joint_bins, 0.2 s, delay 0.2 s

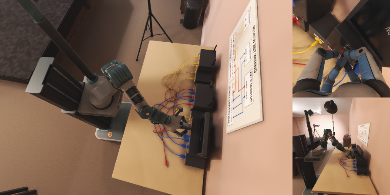R joints -54 100 36 104 -28 0 58, 640 -149 107, 73 -9 -68, -10 -99 3, 23, tips 0 -23 158, 23 0 156, 0 18 157, 8 0 143. Torso joints 574. Base. Camera 506 -336 1064, -13 36 -92, 99 11 -10

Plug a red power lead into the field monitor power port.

128 128 128 128 128 128 128 37 128 128 128 135 128 129 128 128 128 128 128 128 128 128 128 128
